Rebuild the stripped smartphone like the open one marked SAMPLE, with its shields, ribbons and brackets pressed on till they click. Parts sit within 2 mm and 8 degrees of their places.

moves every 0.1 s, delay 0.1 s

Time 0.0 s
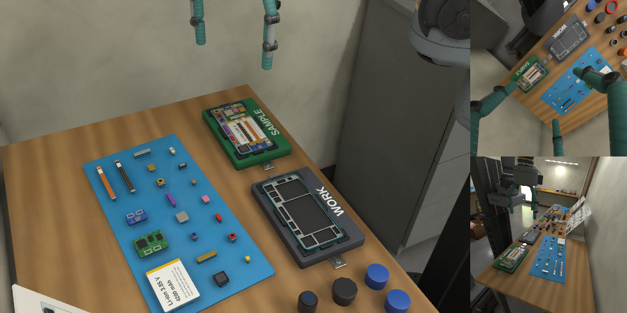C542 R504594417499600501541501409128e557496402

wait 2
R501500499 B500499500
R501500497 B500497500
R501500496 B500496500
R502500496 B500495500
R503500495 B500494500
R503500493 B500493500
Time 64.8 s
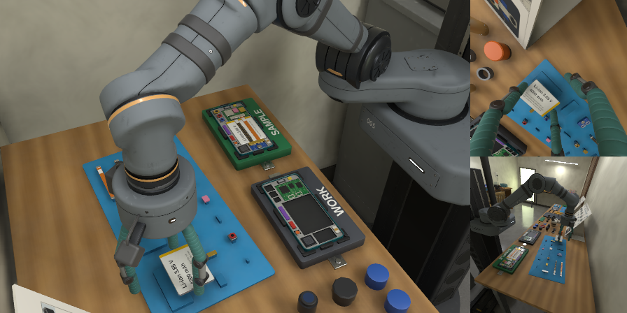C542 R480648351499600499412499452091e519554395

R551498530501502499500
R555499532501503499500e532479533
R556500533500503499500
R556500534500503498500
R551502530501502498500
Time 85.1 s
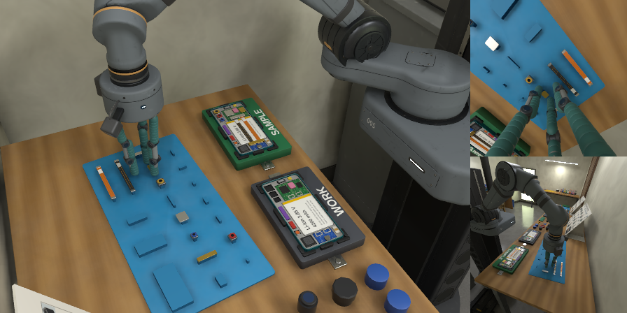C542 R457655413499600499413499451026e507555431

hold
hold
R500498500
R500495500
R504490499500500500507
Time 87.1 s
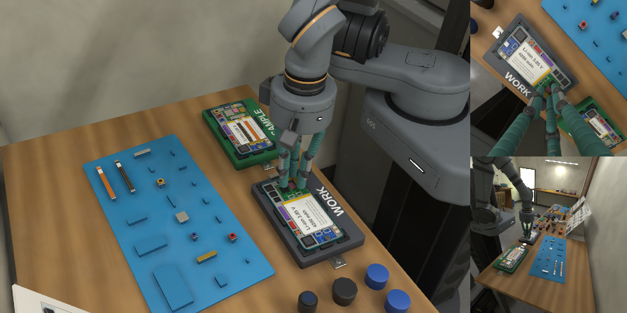C542 R527651398499600499409499458020e548535435

hold
hold
hold
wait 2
R500502500
R500504500
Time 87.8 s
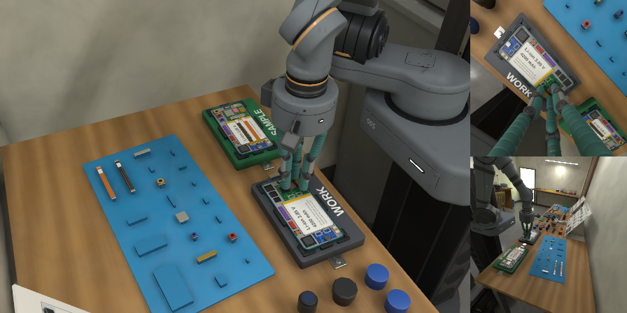C542 R527651397500600499409499458020e548536435

hold
R500501500
hold
hold
R500500500500501501510
R500500500500501501504
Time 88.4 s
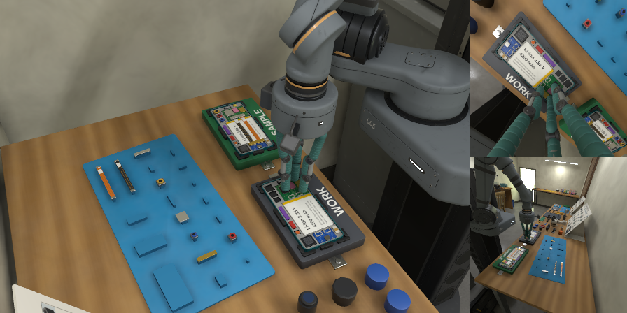C542 R527652397499600499409499459021e548536434

R500499500500500500500
R500497500
R501496501
R504498501
R504500501
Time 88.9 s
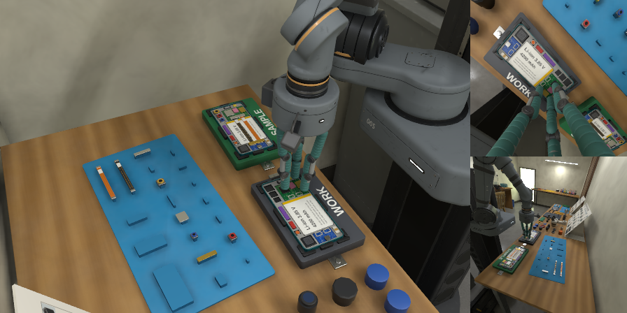C542 R528651398499600499409499459024e548535436

R502501501
hold
R500500500500500499500
R500500500500500499476
hold
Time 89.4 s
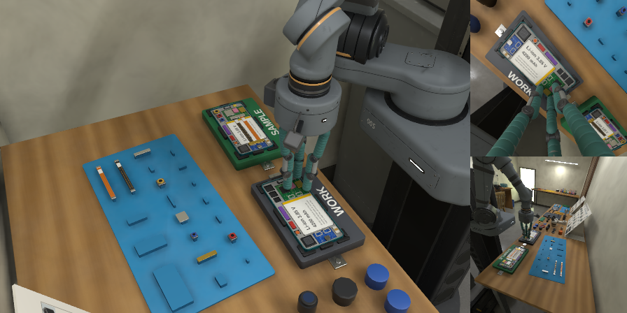C542 R528651398500600499409499459023e548535436

hold
hold
hold
hold
R500501500
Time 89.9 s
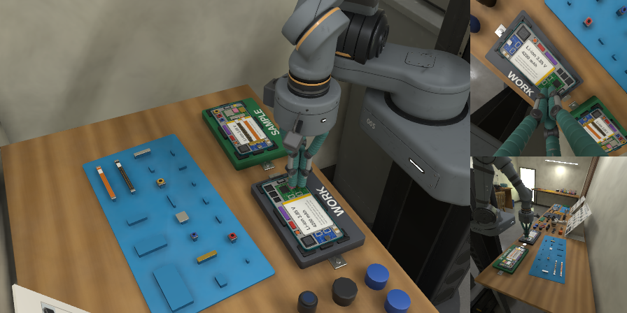C542 R528651398500600499409500459002e548535436

R500504500
R500506500
R500505500e499504500
R500504500
R500506500
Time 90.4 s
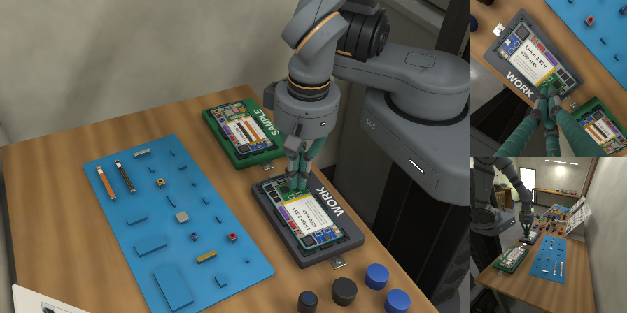C542 R528652398500600499409499459002e548536435

R500507500
hold
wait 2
R500502500
R500498500
R500494500
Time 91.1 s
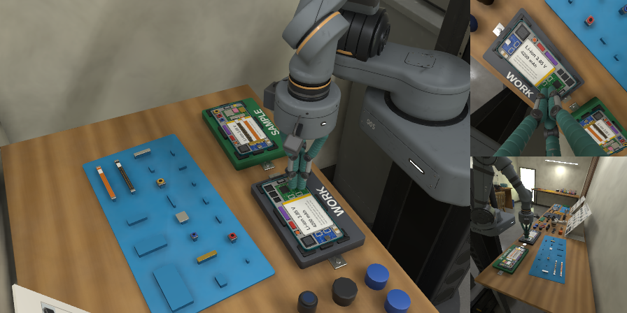C542 R528652398500600499409499459002e548536435

R499490500500499500500
R494491498500495500500
R488493495500489500526
R479496492500480500500
R470498490500472500500
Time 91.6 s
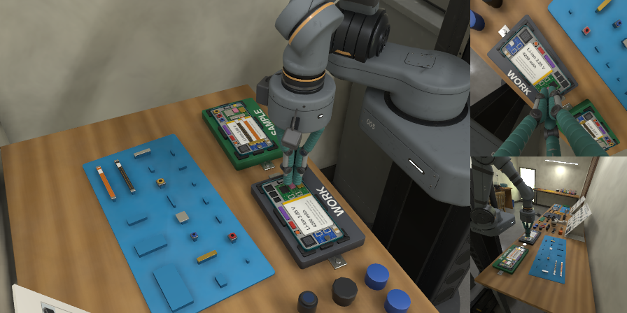C542 R525648397500600499415499448006e548536437

R462500487500464501500
R457500485500459501500
R452500484500454501500
R449500483500452501500
R449501483500451501500
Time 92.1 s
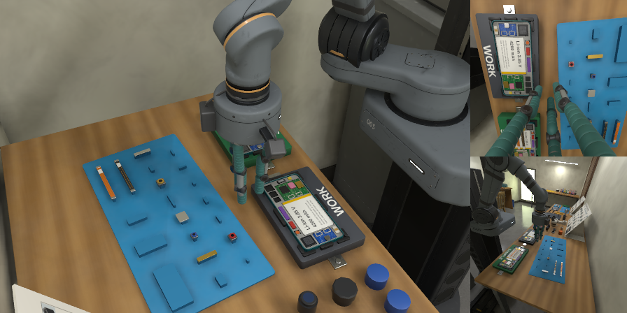C542 R500648388500600500480500402028e533542424

R451502483500453501500
R458505486500459501500
R466509488499467501500
R478513492499478501500
R488515496500488501500
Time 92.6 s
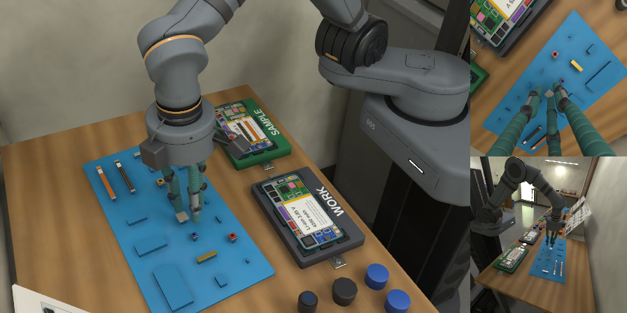C542 R479652381501600500545500411028e519550414

R495512498500495502500
R499508500
R501504501
hold
hold
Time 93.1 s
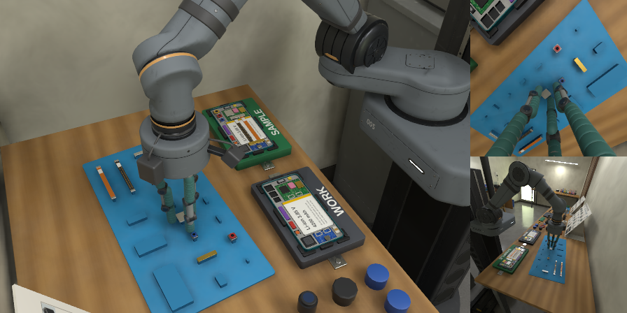C542 R478656380499600500549501413028e518552413

hold
R500500500500500500491
hold
hold
hold
R500498499
